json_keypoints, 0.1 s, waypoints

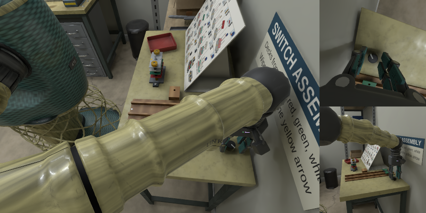R 798 -317 30, 0 0 -100, -100 4 0, 42. Camera 642 -550 521, -11 59 -80, 99 7 -8
{"arm": {"points": [797.9, -317.2, 149.8, 828.9, -318.6, 29.8, 767.3, -316.1, 29.8]}}

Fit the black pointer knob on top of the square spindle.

{"arm": {"points": [797.0, -316.7, 147.8, 828.1, -318.0, 27.8, 766.5, -315.8, 27.7]}}
